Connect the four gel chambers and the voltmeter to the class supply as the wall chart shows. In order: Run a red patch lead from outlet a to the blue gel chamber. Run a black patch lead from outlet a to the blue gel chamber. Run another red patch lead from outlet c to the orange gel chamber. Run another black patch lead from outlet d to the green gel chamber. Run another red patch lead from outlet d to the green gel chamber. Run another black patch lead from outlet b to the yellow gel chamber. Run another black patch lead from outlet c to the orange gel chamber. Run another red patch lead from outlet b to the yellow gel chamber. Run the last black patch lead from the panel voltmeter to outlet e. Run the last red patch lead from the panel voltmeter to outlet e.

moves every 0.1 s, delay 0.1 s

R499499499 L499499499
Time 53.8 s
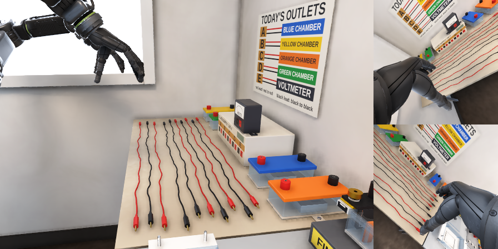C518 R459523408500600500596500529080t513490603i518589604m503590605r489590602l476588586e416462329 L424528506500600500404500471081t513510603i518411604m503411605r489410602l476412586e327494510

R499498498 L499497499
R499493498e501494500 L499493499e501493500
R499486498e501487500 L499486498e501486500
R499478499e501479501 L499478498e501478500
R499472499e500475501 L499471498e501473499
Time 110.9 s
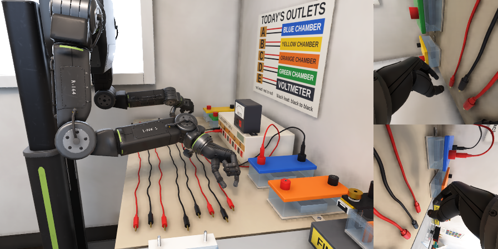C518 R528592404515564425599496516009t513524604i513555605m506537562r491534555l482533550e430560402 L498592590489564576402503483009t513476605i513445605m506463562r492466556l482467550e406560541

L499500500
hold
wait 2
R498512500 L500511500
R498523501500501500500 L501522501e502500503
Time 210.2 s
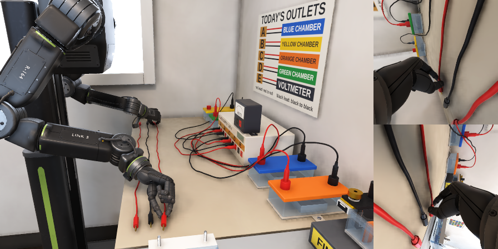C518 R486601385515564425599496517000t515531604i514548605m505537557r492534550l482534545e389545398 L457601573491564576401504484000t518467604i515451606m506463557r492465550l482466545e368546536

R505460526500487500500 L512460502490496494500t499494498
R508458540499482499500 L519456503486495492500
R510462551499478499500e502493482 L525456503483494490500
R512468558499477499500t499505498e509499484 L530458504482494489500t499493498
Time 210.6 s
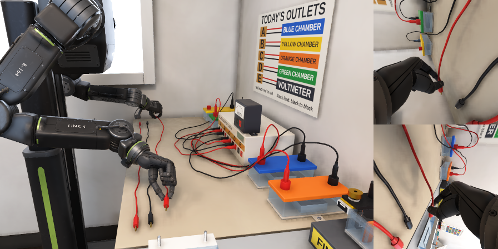C518 R488590392524564427596496528000t517531604i514547605m505537557r492534550l482534545e387542394 L460590573491571570402508480000t517467604i515451606m506463557r492465550l482466545e368545538

R513474562499476500500 L534462505482495489500
R514478563499476500500 L536464506482495489500e531513521
R515482564499476499500 L538467507482495489500e535513521
R516485565499476499500 L538469509482495488500
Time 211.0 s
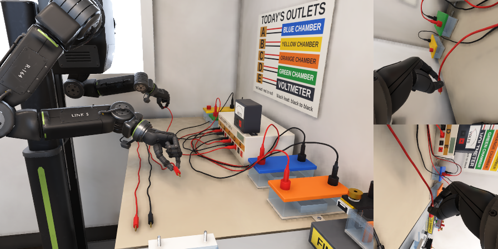C518 R492580412543563435585496552000t516531603i514547605m505537557r492534550l482534545e391543390 L471578574497585553405515472000t517467604i515451606m506463557r492465550l482466545e375549544

R516488566499475499500 L539472511482495488500
R516491567499475499500 L539474512482495488500
R516494567500475499500 L539475514482495488500
R517496567500475500500 L539476516482496488500
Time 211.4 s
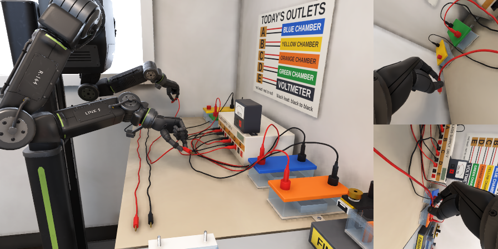C518 R497576434559561448568497573000t516531603i514547605m505537557r492534550l482534545e401548390 L484569577506594535410520462000t517467604i515451606m506463557r492465550l482466545e388553550

R518498566500475500500 L538479518481496488500
R518499566499475499500 L538481519481496488500
R518501566499475499500 L537483520481496488500
R519504565499476499500 L536484521482497487500
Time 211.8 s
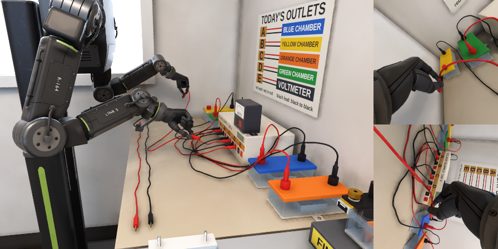C518 R503575457572561465546497589000t516531603i514547605m505537557r492534550l482534545e415555394 L497562582518597515414523453000t517467604i515451606m506463557r492465550l482466545e401555555

R520507565500476500500 L535487523482497487500
R521510564500475500500 L535489524482497487500
R521514563500475500500 L534493525482497488500
R522518561499475500500 L534497525482497488500
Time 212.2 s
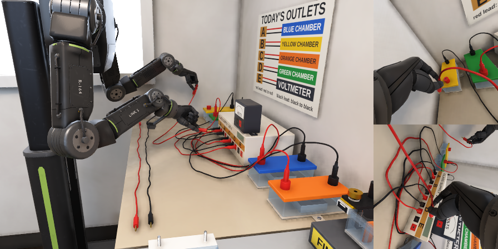C518 R510577479579560484521498598000t516531603i514547605m505537557r492534550l482534545e432559401 L510557589531595495419524446000t516467604i515451606m506463557r492465550l482466545e413554558

R523523556499476500500 L533503525481497488500
R522527549500478500500 L531509524482497488500
R520528537500481500500 L526515520484498489500
R517527525500486500500 L520520515487498491500
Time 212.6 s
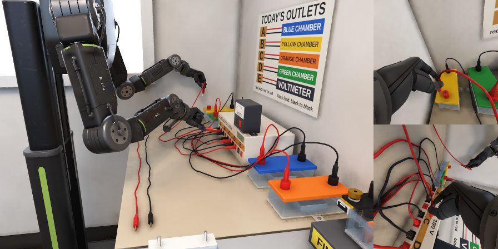C518 R517584499580559505494500600000t516531603i514547605m505537557r492534550l482534545e451558407 L521558597544587476424521439000t516467604i515451606m506463557r492465550l482466545e423553561

R512523514500491500500 L513520508491499494500
R508518507 L507517503
R505512502 L503511501
R503507501 L501506500
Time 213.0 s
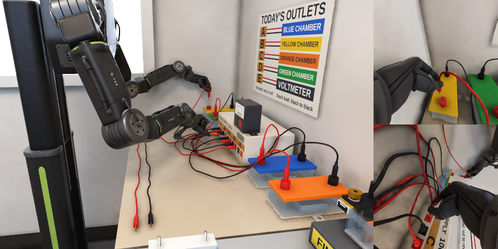C518 R521592506579559515482500598000t516531603i514547605m505537557r492534550l482534545e460556411 L527564601551579466426519435000t516467604i515451606m506463557r492465550l482466545e427552561

hold
hold
hold
hold
